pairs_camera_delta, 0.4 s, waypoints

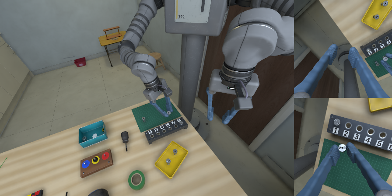R 95 64 622, 43 72 55, -66 66 -36, 17. L 233 61 430, 12 72 68, -91 -20 37, 27. Camera 564, -12 -72 -69

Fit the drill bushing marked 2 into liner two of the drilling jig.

R: position x=+22 y=+31 z=-26 rotation rx=-15.8 ry=+2.0 rz=-12.1 grip=-6 | L: position x=+0 y=+0 z=+0
